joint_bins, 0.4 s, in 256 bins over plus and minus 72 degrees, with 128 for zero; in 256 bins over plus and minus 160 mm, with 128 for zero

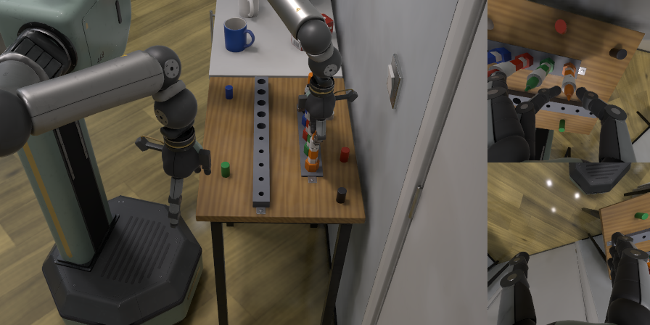R joints 139 57 -128 128 -79 23 64, 418 -301 261, 0 0 -100, 0 100 0, 126, tips 0 -75 145, 23 74 147, 0 74 147, -23 74 147. L joints 103 6 -120 64 -69 24 -100, 636 71 135, -1 0 -100, 36 -93 0, 23, tips 0 21 145, 23 -95 135, 0 -20 147, -23 -97 134. Torso joints 692. Base. Camera 734 -1008 1156, -18 66 -73, 97 25 -1

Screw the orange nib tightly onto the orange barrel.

128 128 128 128 128 128 128 255 128 128 128 128 128 128 128 128 128 128 128 128 124 129 136 126 121 122 211 48 128 128 128 128 126 126 128 128 128 128 127 127 128 128 128 128
